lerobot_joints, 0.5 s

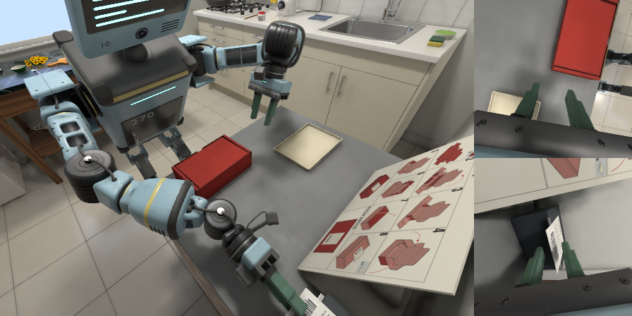R joints 120 9 -100 45 10 -35 1, 881 -124 75, 98 0 -21, 21 1 98, 30. L joints 129 43 -70 97 107 -96 -30, 529 168 167, 1 -34 -94, -100 -3 0, 44. Torso joints 292. Base. Camera 890 -240 532, -55 46 -70, 68 73 -5
{"right_j1.pos": 119.8, "right_j2.pos": 9.1, "right_j3.pos": -100.5, "right_j4.pos": 44.9, "right_j5.pos": 10.5, "right_j6.pos": -35.1, "right_j7.pos": 1.4, "right_grip.pos": 27, "left_j1.pos": 129.4, "left_j2.pos": 42.5, "left_j3.pos": -70.0, "left_j4.pos": 96.7, "left_j5.pos": 107.5, "left_j6.pos": -95.6, "left_j7.pos": -29.7, "left_grip.pos": 40, "t1.pos": 292.1, "forward.pos": 0.0, "left.pos": 0.0, "turn_left.pos": 0.0}

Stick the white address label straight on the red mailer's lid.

{"right_j1.pos": 119.7, "right_j2.pos": 8.2, "right_j3.pos": -100.4, "right_j4.pos": 42.9, "right_j5.pos": 10.8, "right_j6.pos": -34.0, "right_j7.pos": 0.9, "right_grip.pos": 0, "left_j1.pos": 129.4, "left_j2.pos": 42.6, "left_j3.pos": -70.0, "left_j4.pos": 96.7, "left_j5.pos": 107.5, "left_j6.pos": -95.6, "left_j7.pos": -29.7, "left_grip.pos": 40, "t1.pos": 292.1, "forward.pos": -0.1, "left.pos": 0.0, "turn_left.pos": 0.0}
